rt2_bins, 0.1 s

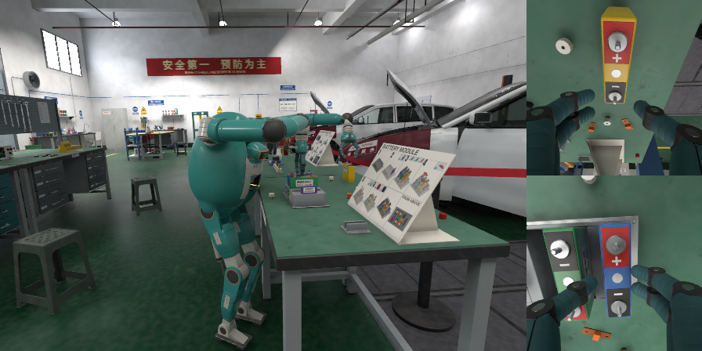R 370 23 125, -3 1 -100, -50 86 3, 39, tips 0 -28 145, 12 27 147, -12 28 147. L 534 425 149, 15 -35 -92, 91 41 0, 45, tips 0 32 146, 12 -31 147, -12 -31 147. Base. Camera 810 -1295 378, -43 88 -19, 90 43 -3

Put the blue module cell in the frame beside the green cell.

0 129 112 134 128 121 128 195 128 129 127 128 127 127 128 127 128 128 128 128 128 128 128 163 128 128 128 128 128 128 128 128 128 128 128 128
